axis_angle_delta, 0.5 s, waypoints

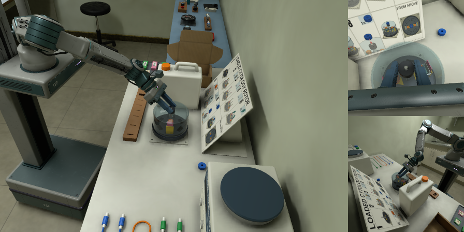R 704 -47 134, 76 -5 -65, -8 -100 -1, 31. Base. Camera 903 -927 857, -16 75 -65, 97 25 6

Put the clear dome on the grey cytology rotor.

position: 0.0 0.0 -0.2; gripper: 2.1
base: 0.0 0.0 0.0
